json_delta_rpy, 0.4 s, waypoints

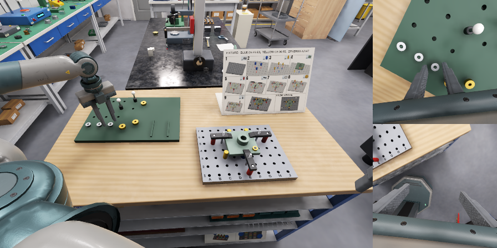R 453 -260 224, 0 0 -100, 0 -100 0, 128. L 412 615 49, 0 0 -100, 96 -29 0, 37. Base. Head 31 45. Camera 124 43 568, 61 36 -71, 51 -86 0

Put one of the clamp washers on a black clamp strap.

{"right": {"position": {"x": 0.1, "y": 0.1, "z": 0.0}}, "left": {"position": {"x": 0.4, "y": -1.9, "z": 0.7}}, "base": {"forward": 0.1, "left": -0.1, "turn_left": 0.0}}
